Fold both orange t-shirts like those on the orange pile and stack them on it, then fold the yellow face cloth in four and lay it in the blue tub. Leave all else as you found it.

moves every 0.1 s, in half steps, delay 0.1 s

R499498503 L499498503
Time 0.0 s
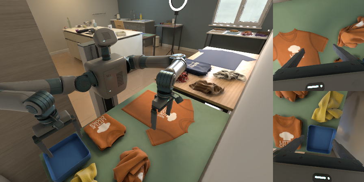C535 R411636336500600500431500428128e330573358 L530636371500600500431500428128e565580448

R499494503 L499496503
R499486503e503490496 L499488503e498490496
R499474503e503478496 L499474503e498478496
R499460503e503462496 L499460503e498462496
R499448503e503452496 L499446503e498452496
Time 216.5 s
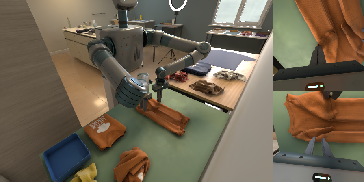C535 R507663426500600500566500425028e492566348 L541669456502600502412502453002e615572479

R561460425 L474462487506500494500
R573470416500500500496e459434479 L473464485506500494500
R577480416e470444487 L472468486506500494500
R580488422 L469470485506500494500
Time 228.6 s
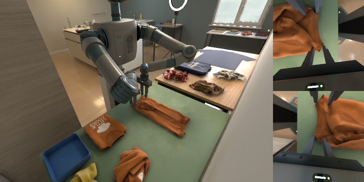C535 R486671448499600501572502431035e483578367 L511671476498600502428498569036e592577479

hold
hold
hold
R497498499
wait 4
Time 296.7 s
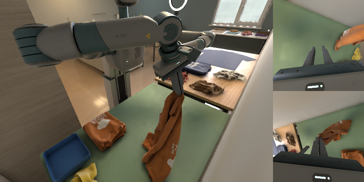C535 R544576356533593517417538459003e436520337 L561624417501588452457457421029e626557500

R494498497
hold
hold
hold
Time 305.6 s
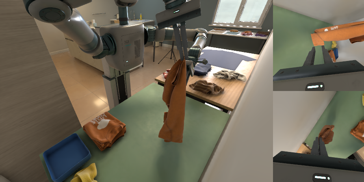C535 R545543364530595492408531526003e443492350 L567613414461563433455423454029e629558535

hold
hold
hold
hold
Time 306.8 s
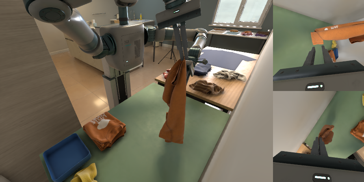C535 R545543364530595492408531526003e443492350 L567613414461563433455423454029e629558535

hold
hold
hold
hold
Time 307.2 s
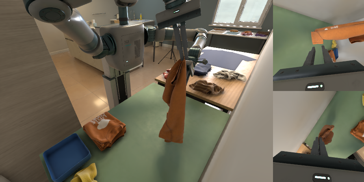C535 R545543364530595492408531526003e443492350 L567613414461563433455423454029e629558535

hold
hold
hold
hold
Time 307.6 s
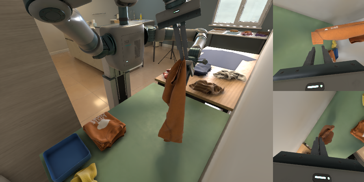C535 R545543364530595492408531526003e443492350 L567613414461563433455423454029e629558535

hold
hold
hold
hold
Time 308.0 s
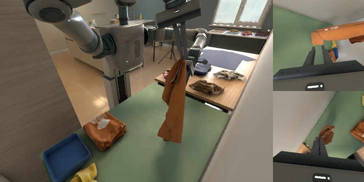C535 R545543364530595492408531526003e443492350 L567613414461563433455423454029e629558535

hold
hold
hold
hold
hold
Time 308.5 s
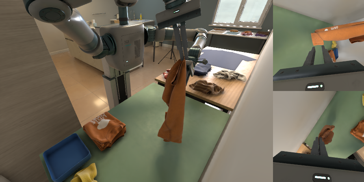C535 R545543364530595492408531526003e443492350 L567613414461563433455423454029e629558535

hold
hold
hold
hold
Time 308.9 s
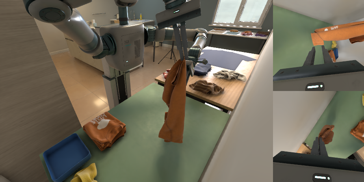C535 R545543364530595492408531526003e443492350 L567613414461563433455423454029e629558535

hold
hold
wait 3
L492490502497502495504
L488478502491506489500
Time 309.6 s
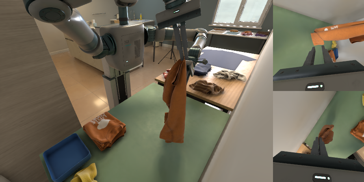C535 R545543364530595492408531526003e443492350 L567613414461563433455423454029e629558535

L479464500486510478500
L474454498480512472500
L468448495478514469500
L465446494477516467500
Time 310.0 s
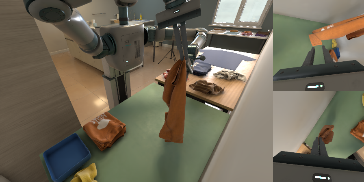C535 R545543365530595492408531526003e443492350 L565608414464562431445426462033e629557535

L464448488477516467500
L463450486476516465500
L463452482476516465500
L462454480476516465500e501492456
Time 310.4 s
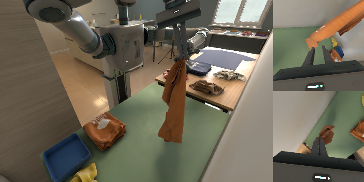C535 R545543364530595492408531526003e443492350 L559600412469560426429434477033e629556531

L461456476477516467500e499492448
L462458473477516467500e502488449
L461460471477516467500
L462462468476516465500
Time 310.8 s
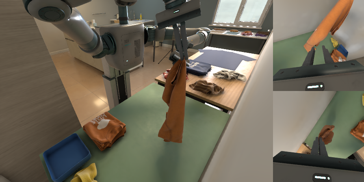C535 R545543364530595492408531526003e443492349 L553593408473555421416446491033e629554524

L462464464476516465500
L457466460475516468500
L454468454475516468500
L451470452477516467500
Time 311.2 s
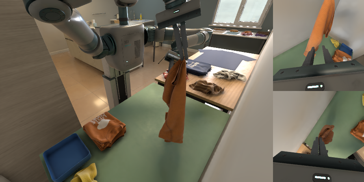C535 R545543364530595492408531526003e443492350 L547588402475550417407463505033e629554514

L449472446476516465500e480498410
L449474446477514467500e479496411
L454478450479512470500
L462482459483510477500
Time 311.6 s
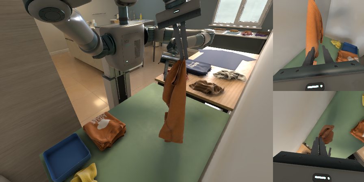C535 R545543364530595492408531526003e443492350 L540584393477543413403482517033e626554500

L475488475490506485500
L487492489493504492500
hold
hold
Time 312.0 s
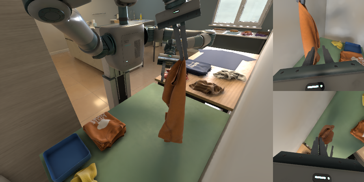C535 R545543364530595492408531526003e443492350 L536582388477540411403491521033e624554492

hold
hold
hold
hold
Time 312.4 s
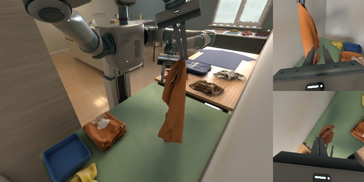C535 R545543364530595492408531526003e443492350 L536582388477540411403491521033e624554492

hold
hold
hold
hold
L504502495
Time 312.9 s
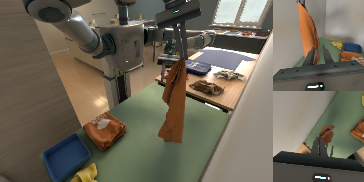C535 R545543364530595492409531526003e443492350 L536582388477540411403491521033e624554492

L508504486
L510510476
L508512468
L502516462
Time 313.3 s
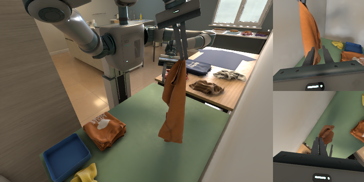C535 R545543364530595492409531526003e443492350 L537583386477540411403491521033e624554492

L494516460
L489516463e486512467
L486512471
L488506482
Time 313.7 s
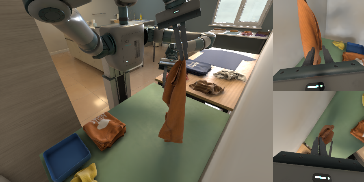C535 R545543364530595492408531526003e443492350 L536586379477540411403491522033e622557488

L493502492
hold
hold
hold
hold
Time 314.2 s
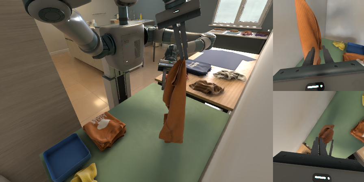C535 R545543364530595492409531526003e443492350 L535587378477540411403491521033e621557485

hold
hold
L499498503500500500490
L499498503500500500490
L499498503500500500490
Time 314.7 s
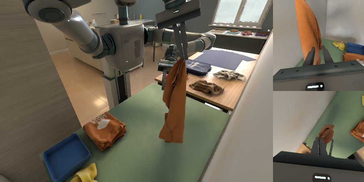C535 R545543364530595492409531526003e443492350 L535587378477540411403491521023e621557485

L499498503500500500490
hold
hold
L499498503500500500493
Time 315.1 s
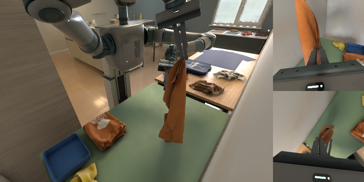C535 R545543364530595492409531526003e443492350 L535587378477540411403491521013e621557485

L499498503500500500493
L499498503500500500495
hold
hold
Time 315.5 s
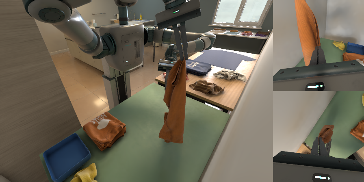C535 R545543364530595492409531526003e443492350 L535587378477540411403491521002e621557485

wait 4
R494498501500498500500 L509490513503502496500
R487500498499496498500 L521482525510506492500
R479504495499492498500 L537468541517512489500
R476508493498490496500 L545460553524516485500
R474510494498488496500 L552450558527518483500e507318578
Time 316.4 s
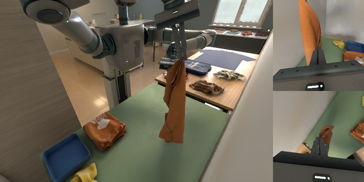C535 R543544364530595492408531524003e441493349 L538585380476544413403493524002e622550488

R476514497499488498500 L552444558527518483500e489302579
R479516500501488497500 L553440555528518485500e472302577
R481518503501488497500 L552440553528516485500e461318574
R485520506500488496500 L549438548527516483500e461360562
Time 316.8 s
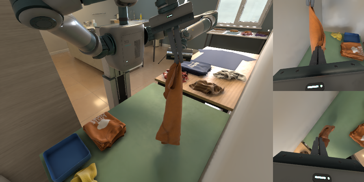C535 R540546363532594493407533518003e436496347 L547577389473558423405498533002e623522501

R489522509499486494500 L546436546527516483500e472410549
R493526516499484489500 L543434545527518483500
R496530518499484487500 L541430546529520482500
R499538523498482485500e474532487 L541426546531520481500
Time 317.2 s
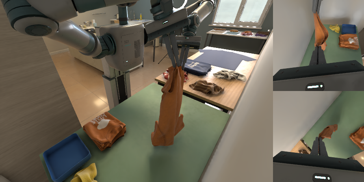C535 R538550363536593496407536511003e432500345 L555568396473571435408502540002e618503511

R501542527498482485500 L539422545531522481500
R505542529498482485500 L536424544531522481500
R507542533500482484500 L533428539531522481500
R513542536502480483500 L533434534532520480500
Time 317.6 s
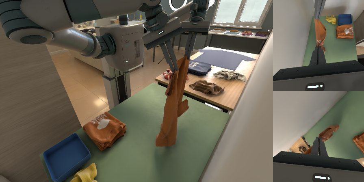C535 R538556367544590499410544502003e428505343 L562556402474583450414504551002e615498513

R520542539503478480500 L530438529532520480500e466458459
R526542547503478480500 L526440527532520480500e462456452
R533540555502478478500 L525444525532520480500e460458449
R535536556503480480500 L521450521529518482500e462462448
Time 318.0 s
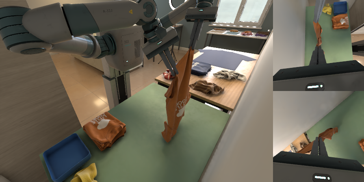C535 R541563373552585505415552492003e426512341 L567546407479592468421503561002e611492508

R533532552502484483500 L517460518524516485500e465470453
R527522540502488487500 L511472512517512489500
hold
hold
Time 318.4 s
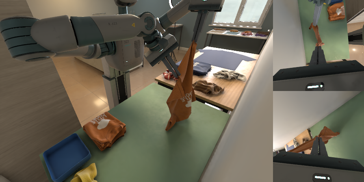C535 R546569380559580511421560485003e429516339 L570539409485597483427501568002e605486502

hold
hold
hold
hold
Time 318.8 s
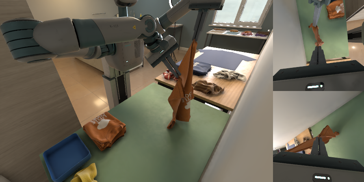C535 R547569382560579512423561484003e429517338 L570538410486598485428500569002e604486501

hold
R500498504
hold
hold
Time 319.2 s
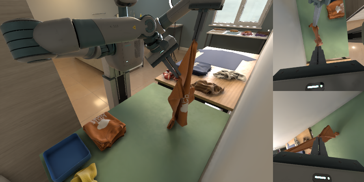C535 R547569382560579512423561484003e429517338 L570538410486598485428500569002e604486501

hold
hold
hold
hold
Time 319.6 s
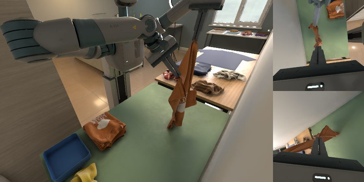C535 R547569382560579512423561484003e429517338 L570538410486598485428500569002e604486501

hold
hold
hold
hold
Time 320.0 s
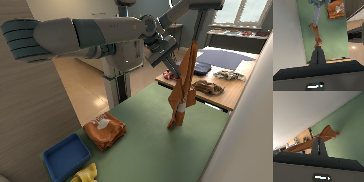C535 R547569382560579512423561484003e429517338 L570538410486598485428500569002e604486501

hold
hold
hold
hold
